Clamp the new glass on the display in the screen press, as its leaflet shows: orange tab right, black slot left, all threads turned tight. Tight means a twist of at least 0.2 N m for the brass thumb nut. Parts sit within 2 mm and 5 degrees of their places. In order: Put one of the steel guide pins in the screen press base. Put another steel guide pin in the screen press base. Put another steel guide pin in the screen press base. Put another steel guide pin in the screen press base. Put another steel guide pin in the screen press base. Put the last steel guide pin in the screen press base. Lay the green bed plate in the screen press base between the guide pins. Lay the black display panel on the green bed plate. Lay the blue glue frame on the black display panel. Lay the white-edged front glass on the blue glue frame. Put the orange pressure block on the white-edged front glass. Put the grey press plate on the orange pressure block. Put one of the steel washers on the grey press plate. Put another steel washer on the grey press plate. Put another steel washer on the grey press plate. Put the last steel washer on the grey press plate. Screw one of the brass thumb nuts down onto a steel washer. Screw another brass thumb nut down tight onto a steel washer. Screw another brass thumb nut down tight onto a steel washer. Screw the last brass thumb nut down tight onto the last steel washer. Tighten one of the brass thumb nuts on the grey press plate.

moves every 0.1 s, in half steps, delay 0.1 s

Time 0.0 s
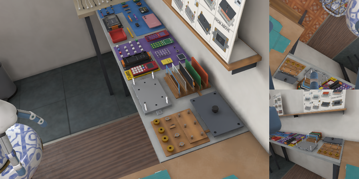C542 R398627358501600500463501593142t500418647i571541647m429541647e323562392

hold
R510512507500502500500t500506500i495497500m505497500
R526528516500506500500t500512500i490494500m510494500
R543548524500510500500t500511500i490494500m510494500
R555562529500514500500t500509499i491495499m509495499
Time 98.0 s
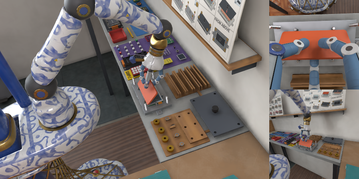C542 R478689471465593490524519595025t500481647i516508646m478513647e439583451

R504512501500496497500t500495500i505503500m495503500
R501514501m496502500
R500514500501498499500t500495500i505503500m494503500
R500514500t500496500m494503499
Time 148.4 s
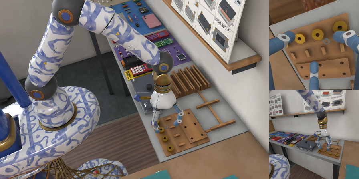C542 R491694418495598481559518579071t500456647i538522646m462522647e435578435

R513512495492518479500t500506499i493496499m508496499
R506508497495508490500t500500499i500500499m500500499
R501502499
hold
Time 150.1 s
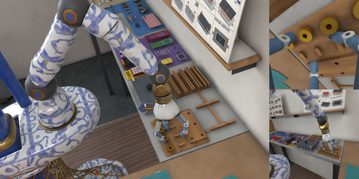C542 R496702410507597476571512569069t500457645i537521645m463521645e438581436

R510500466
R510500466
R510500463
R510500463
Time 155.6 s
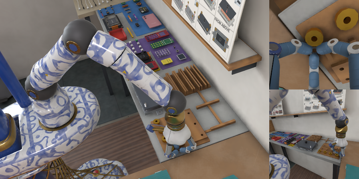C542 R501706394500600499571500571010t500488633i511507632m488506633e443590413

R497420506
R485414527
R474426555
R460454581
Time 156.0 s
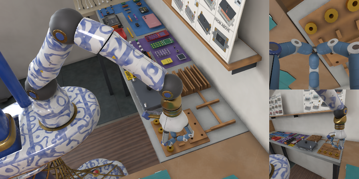C542 R498691398501600499570500571010t500488633i511507632m488506633e436582417

R452484595
R450498601
R448500602
R448500602
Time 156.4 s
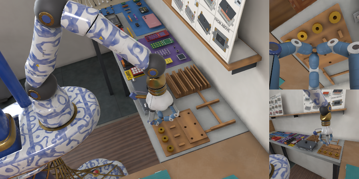C542 R488687418501600499570500571010t500488633i511507632m488506633e426573426

R448500602
R451500599
R454502594
R470514565
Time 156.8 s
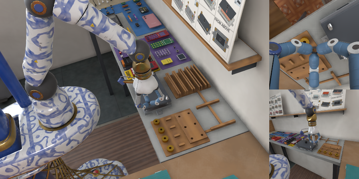C542 R477687440501600498570500571010t500488633i511507632m488506633e419569435

R484524535
R495520512
R497508503501500501500
hold
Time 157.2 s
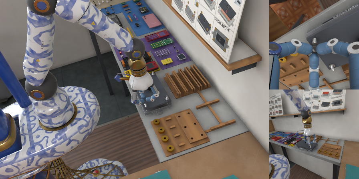C542 R474691447500600499570501571010t500488633i511507632m488506633e419569438

hold
hold
R500504500
R501508499
R501512499
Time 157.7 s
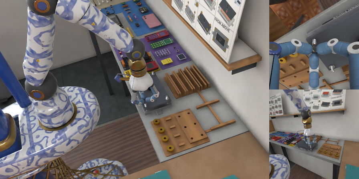C542 R474691447500600499570501571010t500488633i511507632m488506633e419569438

R500512500
R499512501
R500510500
R500510500
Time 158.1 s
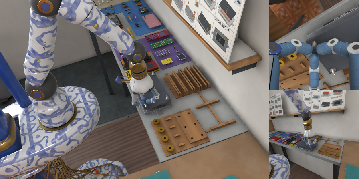C542 R474694447500600499570501571010t500488633i511507632m488506633e421570438

R500510500
R500512500
R500512500
R500510500
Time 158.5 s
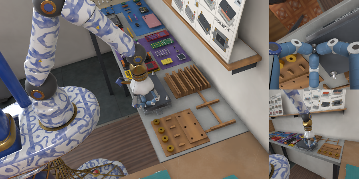C542 R474696447500600499570501571010t500488633i511507632m488506633e423571438

R500510500
R500510500
R500510500
hold
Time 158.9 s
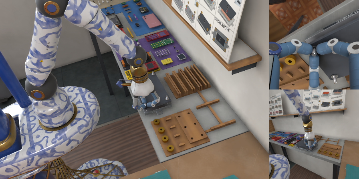C542 R474699447500600499570501571010t500488633i511507632m488506633e425572438

R501502499
hold
R500500500
Rt500504497i495497497m506497496
Rt500501499i498499499m502499499
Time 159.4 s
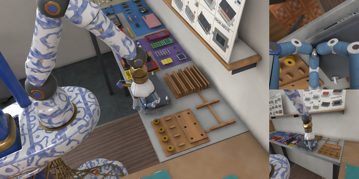C542 R474699447500600499570501571010t500488633i511507632m488506633e425572438

Rt500499500i501500500m499500500
Rt500498500i501501500m499501500
Rt500498500i502501500m498501500
Rt500495500i503502500m497502500
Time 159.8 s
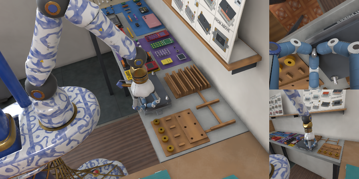C542 R474699447500600499570501571011t500487633i512507632m488507633e425572438

Rt500496500
hold
R500496500
R500472500
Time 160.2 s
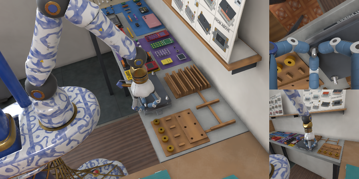C542 R474699447500600499570501571018t500482633i515508632m485508633e425572438

R500450500
R500446500
R500458500
R500476500
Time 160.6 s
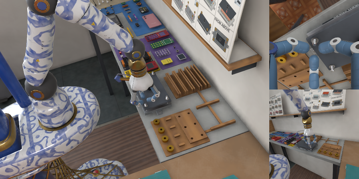C542 R474690447500600499570500571018t500482633i515508632m485508633e419569438

hold
hold
hold
Rt500498502i503502502m497502502
Rt500484511i514508511m486508511
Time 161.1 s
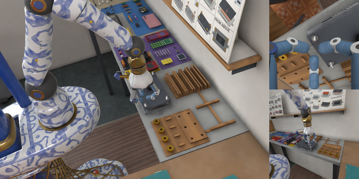C542 R474688447500600499570501571018t500482633i515508632m485508633e417568438

Rt500464516i534520517m466520517
Rt500449512i547527512m453527512
Rt500457503i542524502m458524502
Rt500471497
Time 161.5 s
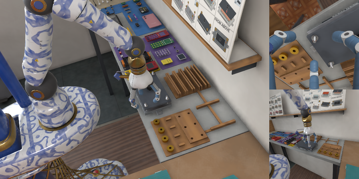C542 R474688447500600499570501571090t500447649i546527650m454527650e417568438

Rm490506497
Ri503502499
hold
R501498496500486500500t500510500i495497500m505497500
